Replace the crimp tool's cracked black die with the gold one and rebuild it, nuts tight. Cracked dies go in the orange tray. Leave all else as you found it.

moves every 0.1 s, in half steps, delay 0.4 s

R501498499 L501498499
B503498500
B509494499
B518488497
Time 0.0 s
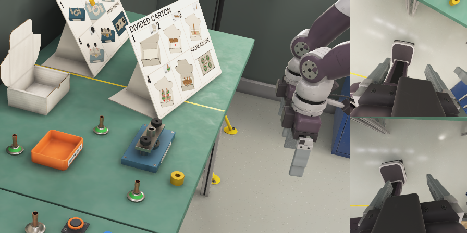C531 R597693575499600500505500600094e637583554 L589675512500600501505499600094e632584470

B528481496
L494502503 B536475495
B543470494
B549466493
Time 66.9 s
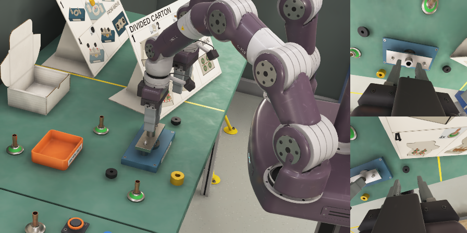C531 R529703628500600500540500592047e567590610 L511712588500600500526500597039e547612547

L502534499
L502520499
L501508497
hold
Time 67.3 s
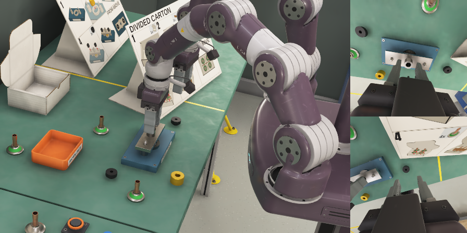C531 R529703628500600500540500592047e567590610 L511716588500600500525500597039e546615548

hold
L502498499500500500461
hold
hold
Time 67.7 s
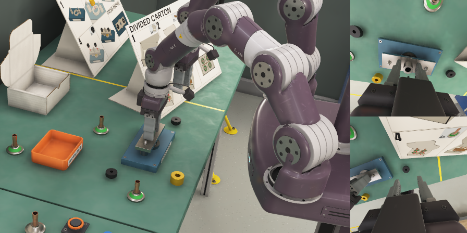C531 R529703628500600500540500592047e567590610 L511719588500600500525500597039e546616549

hold
hold
hold
hold
hold
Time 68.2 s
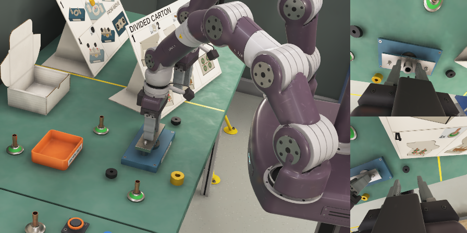C531 R529703628500600500540500592047e567590610 L511719588500600500525500597039e546616549

L501496497
L501488497
L501476497
L502468499
L504466499
L502458499
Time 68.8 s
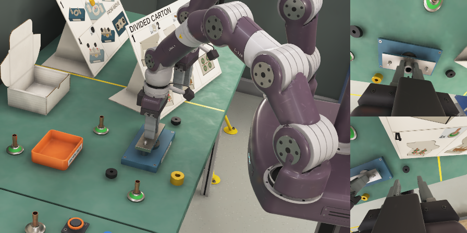C531 R529703628500600500540500592047e567590610 L511718588500600500525500597024e546616549

L501456497
L501470497
L501486497
hold
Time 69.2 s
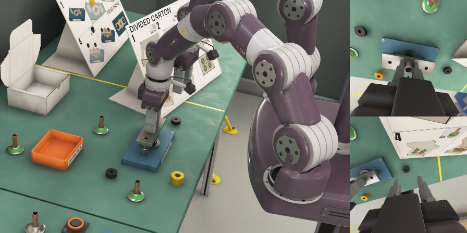C531 R529703628500600500540500592047e567590610 L511712588500600500525500597024e547612547

hold
R486500460501488508500 L488470472
R468502422500476517500 L475448441
R461502403501470521500 L463450415
R461502403502468523500 L457468403
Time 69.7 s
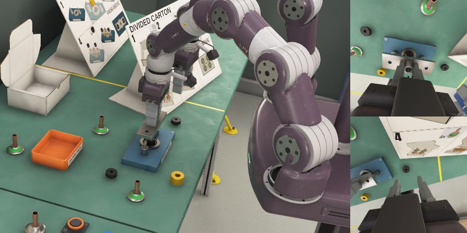C531 R529703628500600500540500592047e567590610 L511708588500600500525500597024e548610546

R462504407502468523500 L453478400
R461504410502468523500 L453480400
R461504410504466524500 L455482399
R465510413506466523500 L455480397500500500500
